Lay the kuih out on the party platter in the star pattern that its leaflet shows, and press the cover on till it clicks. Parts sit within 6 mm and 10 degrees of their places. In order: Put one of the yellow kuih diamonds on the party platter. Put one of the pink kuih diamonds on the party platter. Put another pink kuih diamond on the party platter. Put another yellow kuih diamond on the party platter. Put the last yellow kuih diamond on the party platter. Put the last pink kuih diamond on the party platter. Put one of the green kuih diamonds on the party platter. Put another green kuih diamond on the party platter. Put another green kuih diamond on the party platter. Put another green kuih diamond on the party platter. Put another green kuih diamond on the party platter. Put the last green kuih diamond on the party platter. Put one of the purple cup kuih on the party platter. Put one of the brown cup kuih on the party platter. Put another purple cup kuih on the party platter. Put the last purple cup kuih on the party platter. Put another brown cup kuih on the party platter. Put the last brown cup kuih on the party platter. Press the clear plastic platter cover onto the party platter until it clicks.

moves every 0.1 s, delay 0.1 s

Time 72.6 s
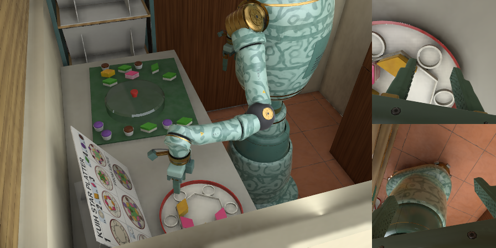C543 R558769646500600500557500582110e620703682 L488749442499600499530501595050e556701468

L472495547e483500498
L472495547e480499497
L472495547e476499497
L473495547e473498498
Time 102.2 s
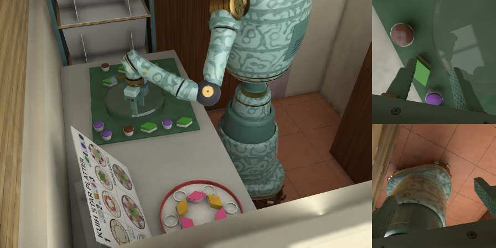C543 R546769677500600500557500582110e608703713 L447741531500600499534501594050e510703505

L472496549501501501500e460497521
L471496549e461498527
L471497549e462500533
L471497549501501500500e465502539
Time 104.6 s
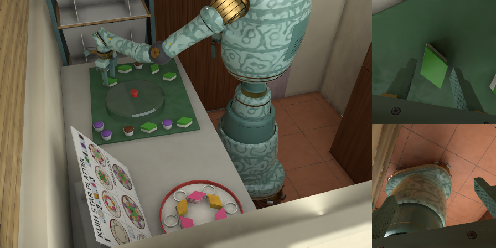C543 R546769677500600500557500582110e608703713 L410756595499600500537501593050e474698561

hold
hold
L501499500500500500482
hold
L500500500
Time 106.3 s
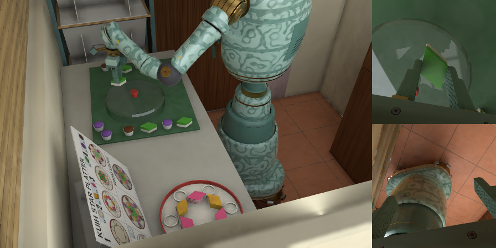C543 R546769677500600500557501582110e608703713 L429735563498600500515500599035e486699521

L529497451500491499500e532493456
L530497451500491499500e535493460
L530497451499491499500e537493466
L529497451499490499500e539496472
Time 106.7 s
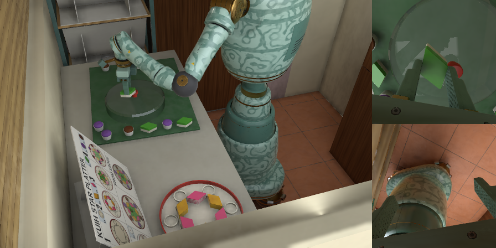C543 R546769677500600500557500582110e608703713 L441734542499600500502500600035e501697504

L529497451499490499500e541498477
L529497451499490499500e542500482
L529497451499490499500e541500487
L530497451500490499500e541495487
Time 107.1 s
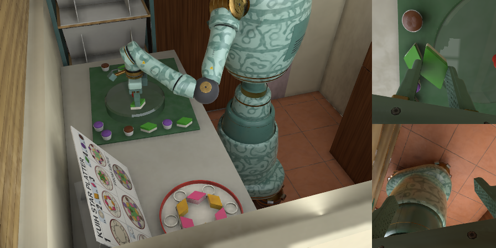C543 R546769677500600500557500582110e608703713 L453733522499600500488500599035e519697497

L530497451500490499500e540491487
L530497451499491500500e538494492
L529497451499491500500e535498497
L529497451499490499500e531501501
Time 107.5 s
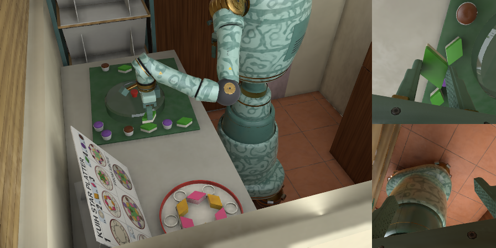C543 R546769677500600500557500582110e608703713 L466731501499600501474499597035e536696493

L530499451499490499500e527501503
L530500451499490500500e525501504
L530501451499491500500e524495500
L530501451500491500500e520494500
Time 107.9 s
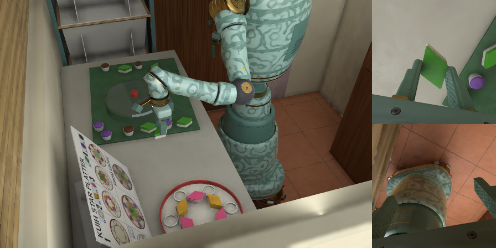C543 R546769677500600500557500582110e608703713 L479731477499600500460500592035e547695494

L530502451500491500500e514498502
L530504451499491500500e508503504
L529505452499491499500e502505504
L529506452499491499500e498504503
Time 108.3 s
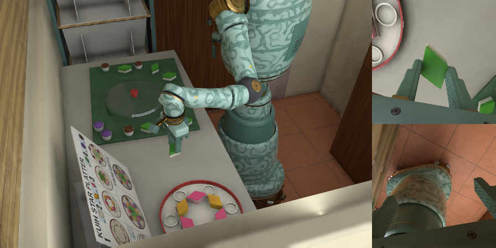C543 R546769677500600500557500582110e608703713 L490733459499600501449499586035e551695495

L529508452499491500500e494503501
L530510453499492500500e491501499
L529513454499492500500
L528517455498492500500
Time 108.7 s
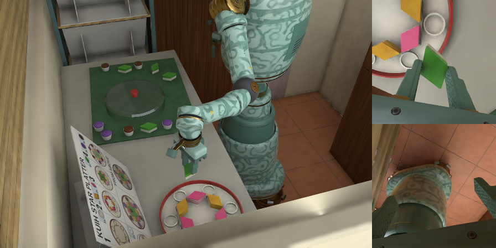C543 R546769677500600500557501582110e608703713 L502737438499600501439498579035e547695494

L526522458498493499500
L520525467498495499500
L512524481498497500500
L506518493498498500500
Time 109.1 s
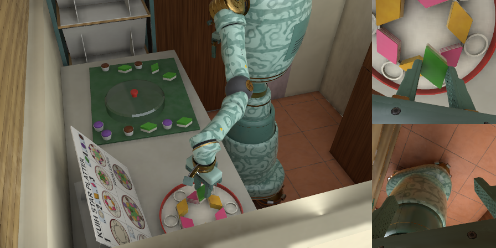C543 R546769677500600500557500582110e608703713 L511748424500600500433499574035e541691490

L502509498499499500500
hold
hold
hold
L500500501
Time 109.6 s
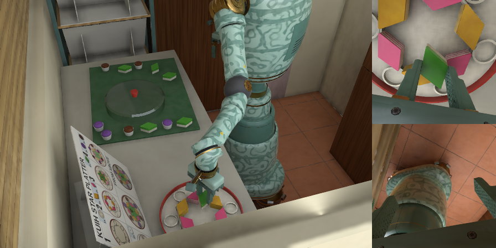C543 R546769677500600500557500582110e608703713 L511750424500600500433500574035e541691490

L500502501
L500503500
L500503500
L500505501
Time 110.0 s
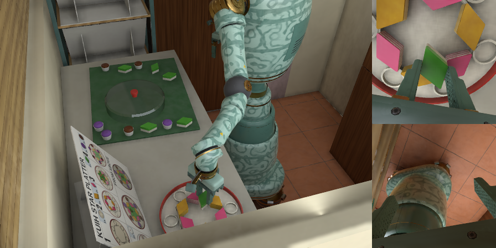C543 R546769677500600500557500582110e608703713 L511751424500600500433500574035e541691491

L501509502
L501510502
L501509503
L501507503
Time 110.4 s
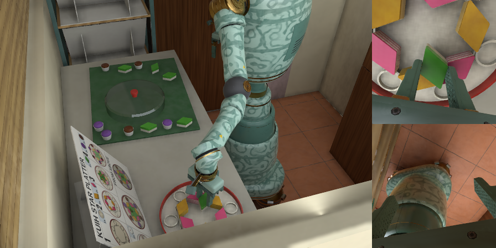C543 R546769677500600500557500582110e608703713 L511755425500600500433500574035e541693491

L501505501
hold
L500500500
hold
hold
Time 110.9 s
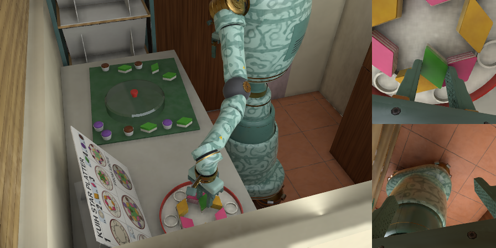C543 R546769677500600500557500582110e608703713 L511756426500600500433500574035e541693492

L500500500500500500514
L500500500500500500503
hold
hold
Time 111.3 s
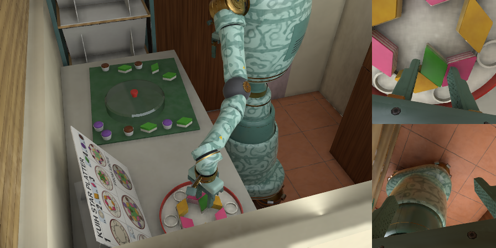C543 R546769677500600500557500582110e608703713 L511756426500600500433500574038e541693492

L500499501
L499493505500501500500
L495488511500502500500
L488486525500503500500
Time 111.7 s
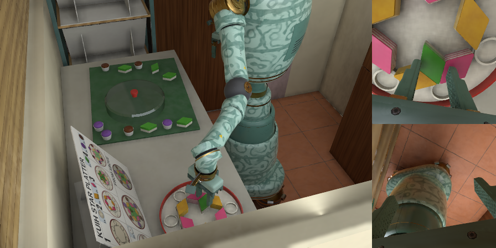C543 R546769677500600500557500582110e608703713 L510754428500600499434500575038e543695493

L483487539500505500512
L479489547501507500500
L477491549501507500500e509520520
L476493550501507500500e507517518
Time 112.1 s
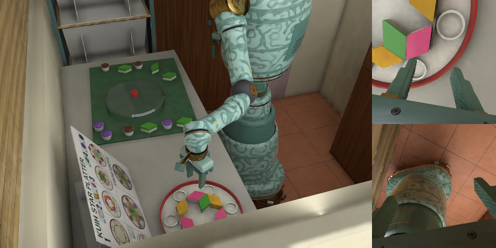C543 R546769677500600500557500582110e608703713 L502748446500600498440501580050e549704502

L477494551502507500500e507511514
L477494551502508500500e507507510
L477495551501508500500e505504506
L477495551501508500500e503502503
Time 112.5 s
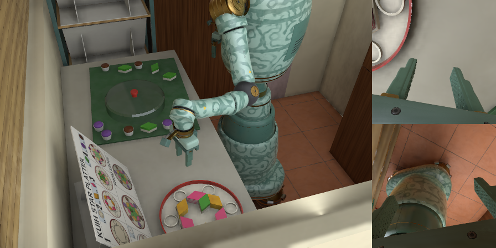C543 R546769677500600500557500582110e608703713 L491746471500600498451501587050e553708507

L477495551502508500500
L477495550502509500500
L476495550501509500500e496490488
L477496551501509500500
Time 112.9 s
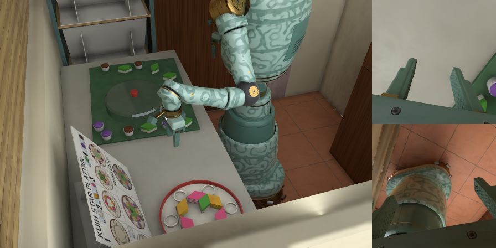C543 R546769677500600500557500582110e608703713 L483744490499600498461501592050e552706505

L477496551502509500500
L477496551502509500500e477496490
L477496551501509500500e471498492
L476496551501509500500e466498493
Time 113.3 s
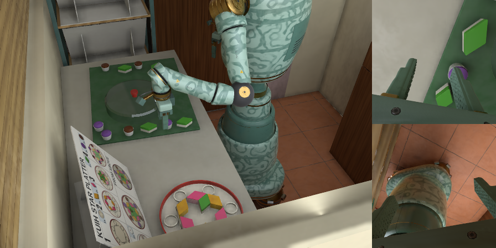C543 R546769677500600500557500582110e608703713 L472742515500600499475501597050e543704501

L476496551501509500500e462497495
L477497551501509500500e458497498
L477497551501509500500e455497501
L477497551501509500500e452497505
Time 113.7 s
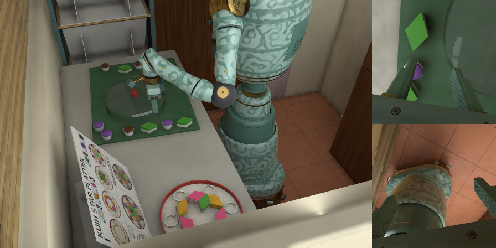C543 R546769677500600500557500582110e608703713 L463741534500600499487501599050e525702500

L476497551501509500500e451497511
L476498551501509500500e452498517
L477498551501509501500e454500524
L477498551501509501500e458504530
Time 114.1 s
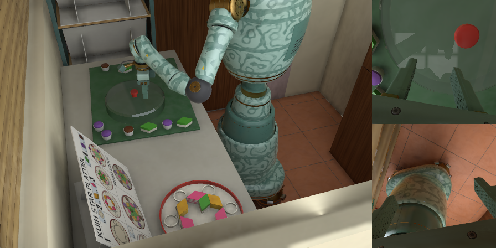C543 R546769677500600500557500582110e608703713 L454740556500600499500501600050e504701507

L477498551501508500500e462506537
L476499551501508500500e466508542
L477500551501509501500
L477501552501509501500e471502544
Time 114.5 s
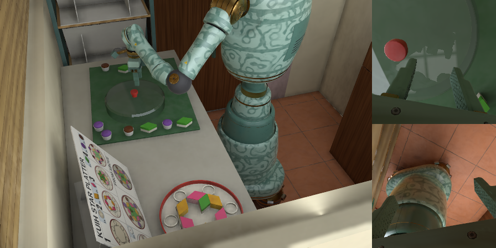C543 R546769677500600500557500582110e608703713 L444740577500600499512501599050e489704524

L477501552501508501500
L477502551501507501500
L477503551501507501500
L477504550501507501500
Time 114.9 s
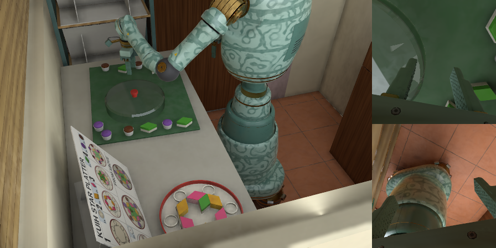C543 R546769677500600500557500582110e608703713 L434741600500600499523501597050e480704546

L477506549500507501500
L479509546500507501500
L482512541500506501500
L488514526501504501500
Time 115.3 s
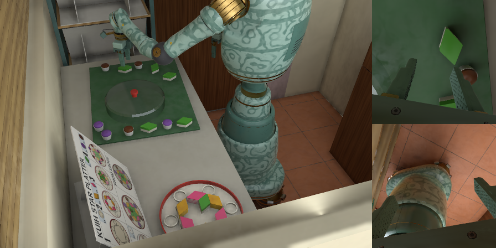C543 R546769677500600500557500582110e608703713 L425745619501600499533501595050e476699569

L494514512
L498509503
hold
L500500499500500501500
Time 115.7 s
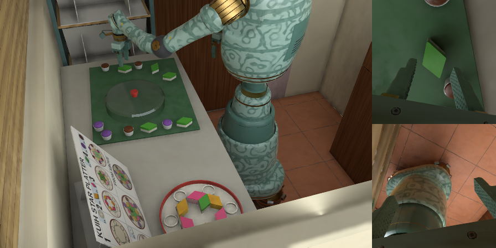C543 R546769677500600500557500582110e608703713 L424749623500600500534500594050e476698572

hold
L500501500
L500508500
L499515500
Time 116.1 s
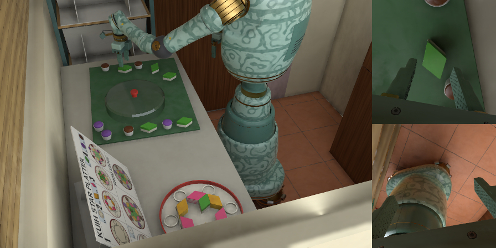C543 R546769677500600500557500582110e608703713 L424751623499600500534501594050e476698572

L500515500
L500511500
hold
L500501499
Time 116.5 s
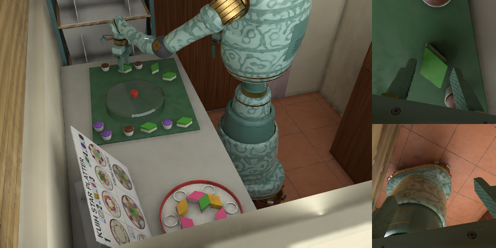C543 R546769677500600500557500582110e608703713 L424756623500600500534501594050e477699573

hold
L500500500500500500482
hold
hold
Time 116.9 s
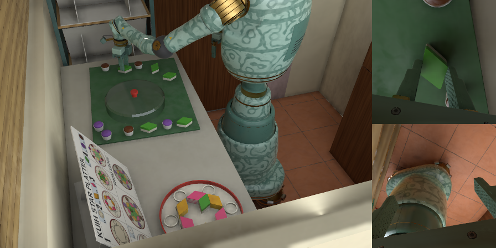C543 R546769677500600500557500582110e608703713 L424756623499600500534501594035e476699573

hold
L500497499500500500497
L501488496500498500500
L502478491500496500500
L504472477500492500500
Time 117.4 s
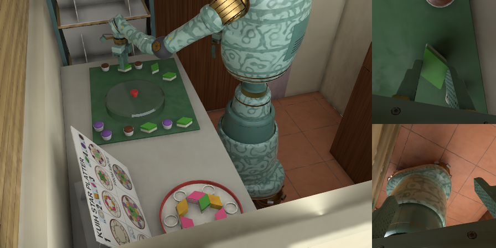C543 R546769677500600500557500582110e608703713 L424751621499600500531501595035e476699570

L506471462500489499500
L508474452500487499500
L510479448499487499500
L511484447499486499500
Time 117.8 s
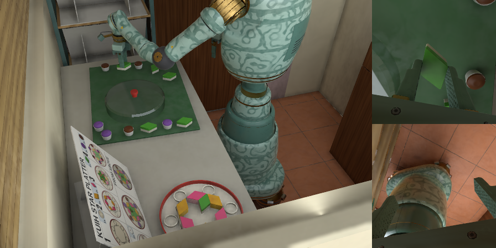C543 R546769677500600500557500582110e608703713 L427740602498600500514500599035e478703552

L511488446499485499500
L512491444500485498500e506486441
L514492444500485498500e510483441
L515494444500484499500e516484445
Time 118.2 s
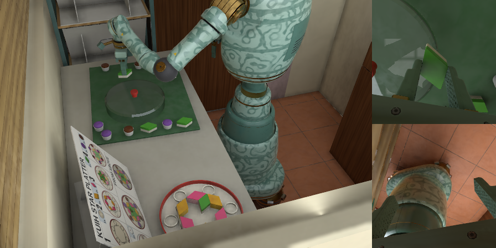C543 R546769677500600500557501582110e608703713 L432736579499600500492500600035e481698528

L515497444500484499500e521484449
L516498445500484499500e524483452
L516497445499483499500e527482456
L517496445499483499500e531484461
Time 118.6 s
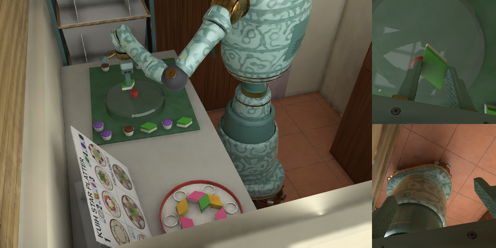C543 R546769677500600500557500582110e608703713 L438734556499600500468500595035e492692507

L518496445499483499500e535489467
L519498445499483499500e538496474
L519498446499483499500e539500480
L520497446499482499500e539502485
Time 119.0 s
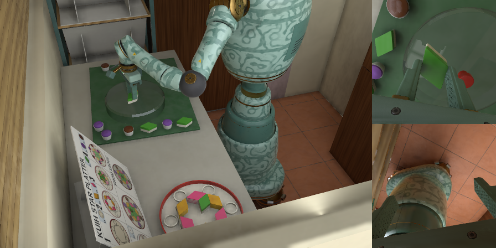C543 R546769677500600500557501582110e608703713 L446733533499600501446499584035e508690495

L521496446499482499500e539503488
L522497446499482500500
L522498446499483500500
L523498446499483499500e532501496
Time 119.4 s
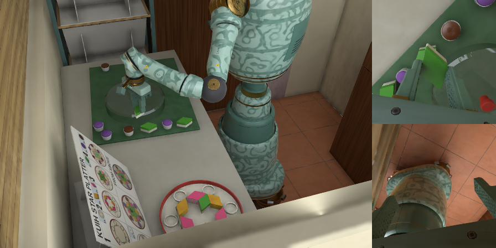C543 R546769677500600500557500582110e608703713 L456732507499600500424499565035e524691491

L524499447499482499500e530502498
L525500448499482500500e528502500
L525500448499483500500e524502501
L526500448499483499500e521502502
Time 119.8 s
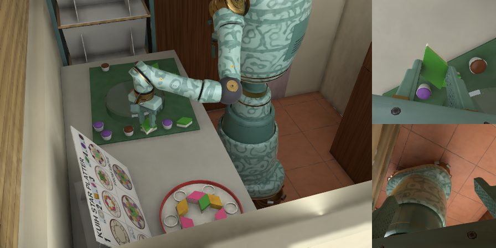C543 R546769677500600500557500582110e608703713 L464731488499600500411499546035e536692491

L527502448500484499500e517502502
L528503449500484500500e515502502
L529504449499484500500e512502502
L529504450499484500500e507502502
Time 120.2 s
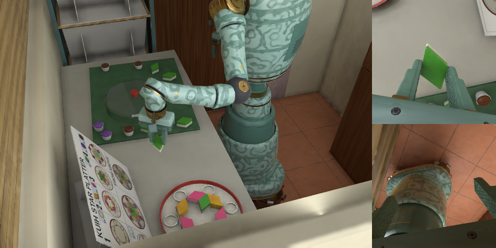C543 R546769677500600500557500582110e608703713 L477733463499600501402499521035e542693492

L530506450499484500500e503502502
L530508451499485499500
L530509452499485499500
L531511453499486500500
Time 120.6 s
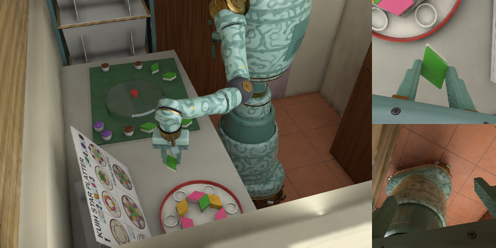C543 R546769677500600500557500582110e608703713 L489736442500600501400500499035e542692491

L531514454499486500500
L530519456498487500500
L527522461498488500500
L519524474498492500500
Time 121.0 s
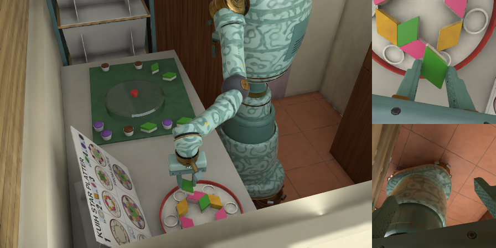C543 R546769677500600500557500582110e608703713 L499743426499600501402499483035e537688488

L511522487498495499500
L505513496
L502505499
hold
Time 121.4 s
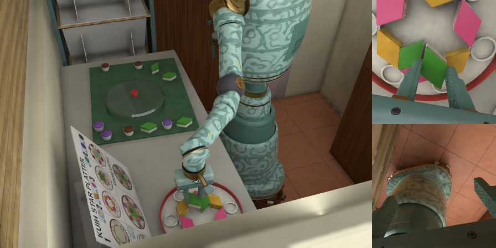C543 R546769677500600500557500582110e608703713 L502749423500600499402500479035e535687488

hold
L500500500
L501502500
L501503499
L500504500
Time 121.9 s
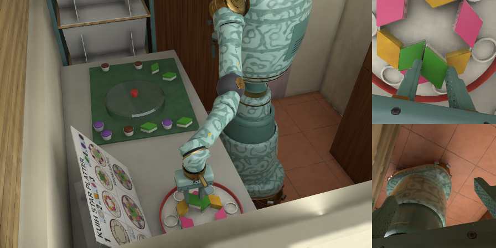C543 R546769677500600500557500582110e608703713 L502750423500600500402500478035e534687488

L500506501
L500509501
L500510501
L499509501
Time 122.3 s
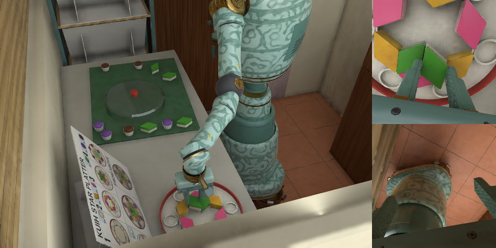C543 R546769677500600500557500582110e608703713 L502753423500600500402500478035e533688488

L499507501
L499504501
hold
hold
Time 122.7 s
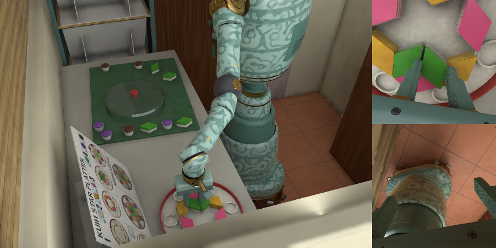C543 R546769677500600500557500582110e608703713 L502756423500600500402500478035e532688488

L501500500
hold
L500500500500500500514
L500500500500500500503
L500499501
L498495504500501500500
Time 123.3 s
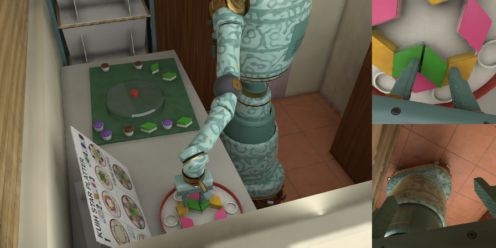C543 R546769677500600500557500582110e608703713 L502756424500600500402500478038e532688488

L496490510500503500500
L490488523500507500500
L484489536500511500512
L481490545500514500500e518524518
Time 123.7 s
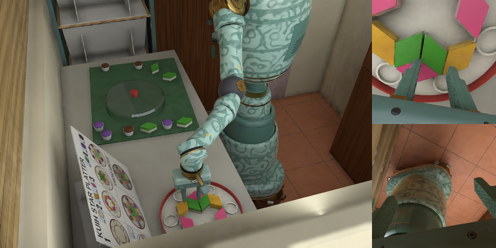C543 R546769677500600500557500582110e608703713 L499752431500600499401500486038e540695493

L479491548501515500500e514521518
L478491549501516500500
L478491550501517500500
L479491550502518500500
